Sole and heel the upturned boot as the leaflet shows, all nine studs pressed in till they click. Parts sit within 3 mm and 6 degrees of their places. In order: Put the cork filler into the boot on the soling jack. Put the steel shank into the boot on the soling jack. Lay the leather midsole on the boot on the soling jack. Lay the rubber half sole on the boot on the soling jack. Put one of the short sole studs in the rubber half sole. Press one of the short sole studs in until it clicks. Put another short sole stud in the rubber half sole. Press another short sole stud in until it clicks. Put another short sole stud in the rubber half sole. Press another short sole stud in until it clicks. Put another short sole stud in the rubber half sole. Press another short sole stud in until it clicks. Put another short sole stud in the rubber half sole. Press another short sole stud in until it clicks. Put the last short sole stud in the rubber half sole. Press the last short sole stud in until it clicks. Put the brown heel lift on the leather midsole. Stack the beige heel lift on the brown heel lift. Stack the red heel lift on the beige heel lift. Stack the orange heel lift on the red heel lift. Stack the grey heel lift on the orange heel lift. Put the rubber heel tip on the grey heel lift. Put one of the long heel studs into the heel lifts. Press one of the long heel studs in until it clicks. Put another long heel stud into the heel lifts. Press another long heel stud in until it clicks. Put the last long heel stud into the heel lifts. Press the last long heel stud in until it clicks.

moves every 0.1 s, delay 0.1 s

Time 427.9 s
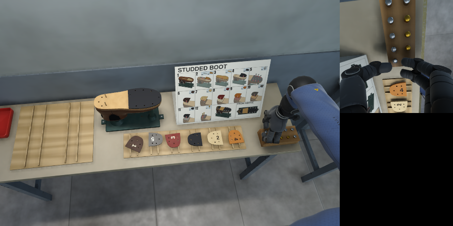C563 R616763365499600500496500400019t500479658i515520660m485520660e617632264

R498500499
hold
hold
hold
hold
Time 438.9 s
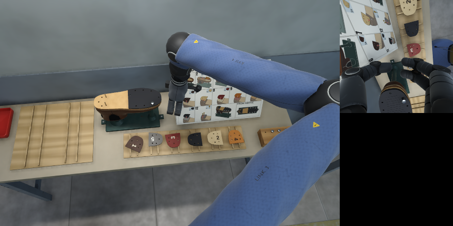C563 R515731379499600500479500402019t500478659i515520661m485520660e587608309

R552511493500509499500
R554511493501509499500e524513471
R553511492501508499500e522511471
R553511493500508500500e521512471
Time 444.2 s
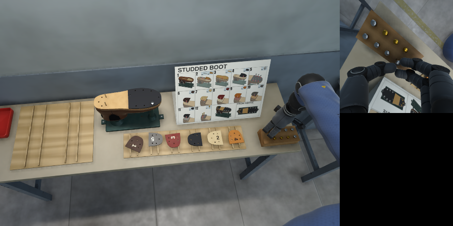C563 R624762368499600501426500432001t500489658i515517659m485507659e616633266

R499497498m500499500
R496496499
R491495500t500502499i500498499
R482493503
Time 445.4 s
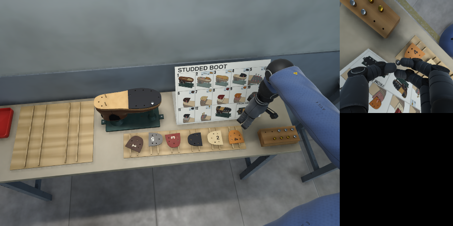C563 R588750376500600501426501432000t500489658i515517660m485505659e612628275

R447481511e488492524
R446481510e485492528
R447482510e485493527
R447480511e485492526
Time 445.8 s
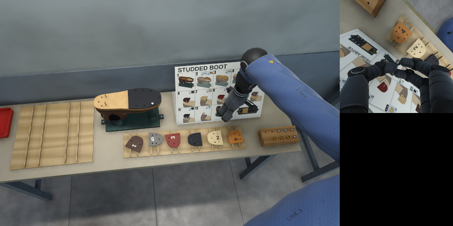C563 R569744379500600501426501432000t500489658i515517660m485505659e609625282

R447481510e482493529
R448481510e480492530
R447481510e479492530
R447481510e477486530
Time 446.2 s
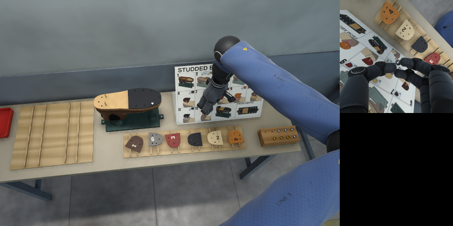C563 R547736384500600501426501432000t500489658i515517660m485505659e601621294

R447481509e474478530
R447481510e473482530
R447481510e473488529
R447481510e469482530
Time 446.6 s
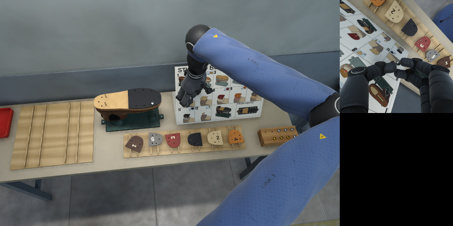C563 R525729388500600501426501432000t500489658i515517660m485505659e591613306

R447481511e466476529
R447480510e465479528
R447481510e467487526
R451486509e470495524
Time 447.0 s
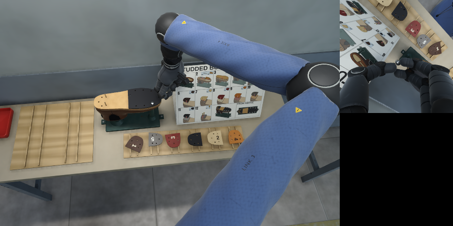C563 R503722393500600501426501432000t500489658i515517660m485505659e576604319

R458494508e472499522
R470503505e480503516
R484508502e490506509
R495508499
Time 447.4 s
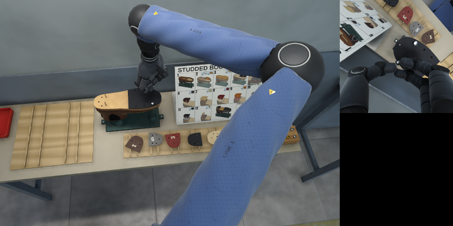C563 R486719397501600500426501432000t500489658i515517660m485505659e564602328

hold
hold
hold
hold
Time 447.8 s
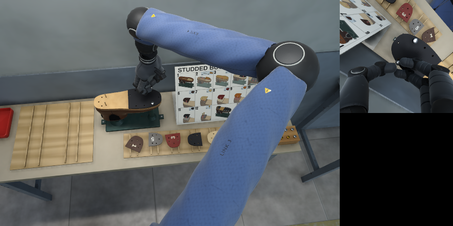C563 R485722397500600500426500432000t500489658i515517660m485505659e564603328

R498501499
R498504499
R499506498
R499507498
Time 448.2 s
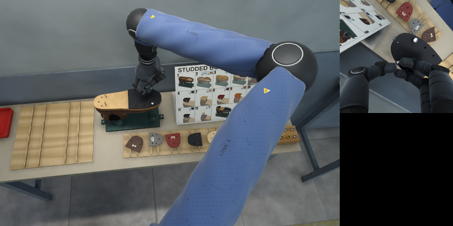C563 R484723397500600500426500432000t500489658i515517660m485505659e563604329

R499508499
R499508499
R499503499
Rt500500501i500498499
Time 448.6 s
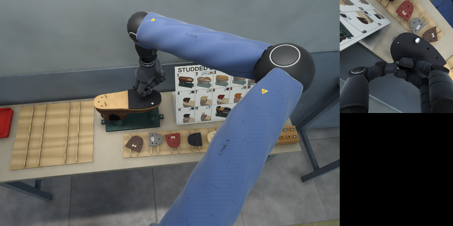C563 R484726397500600500426500432000t500491656i515517660m485505659e563606329

hold
Rt500500501
hold
R498499497
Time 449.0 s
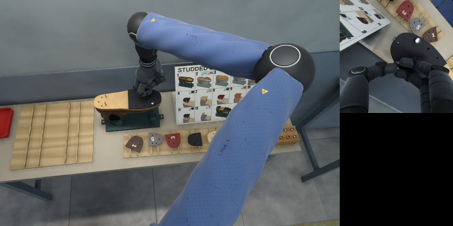C563 R484726397500600500426500432000t500491656i515517660m485505659e563606329

R498498496
R497498495
R496498494
R495498492t500501501
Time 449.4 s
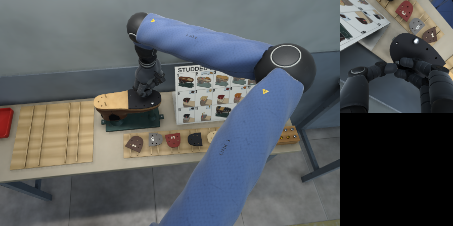C563 R484726396500600500426500432000t500490656i515517661m485505659e564606329

R494498491
R494499490
R494499490
R494500490
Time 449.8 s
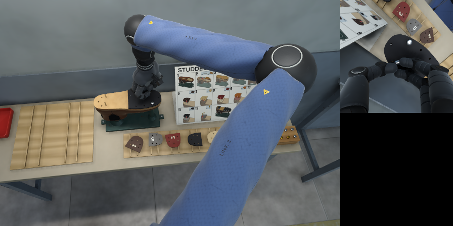C563 R482726392500600501426500432000t500491657i515516659m485505659e564606329

R494500490i500499500
R494500490
R495500491
R497500494
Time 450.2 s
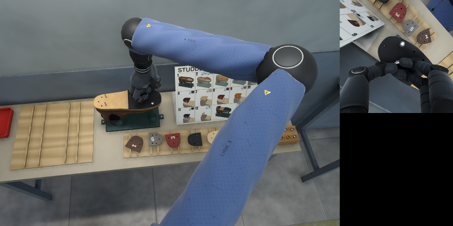C563 R480726389500600501426500432000t500491657i515515660m485505659e564606329

hold
Rt500501500
hold
hold
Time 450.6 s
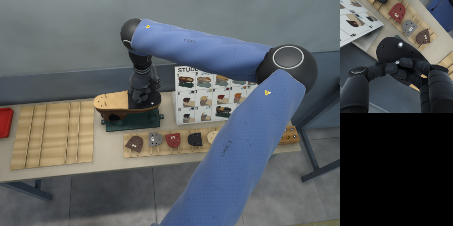C563 R480726388500600501426500432000t500491657i515516660m485505659e564606329

R499499498
R499498498t500499500i500501500m500501500
R499497498t500497500i500502500m500503500
R499496498t500496500i500504500m500504500
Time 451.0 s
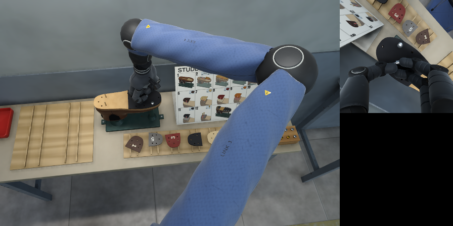C563 R480726388500600500426500432000t500490657i515516660m485506659e564606329

R499494499t500492501i500506500m500511500e501498499
R499493499t500493501i500503500e500496499
R498492499500497500500i500499500m500508501
R498492498500494500500t500497501
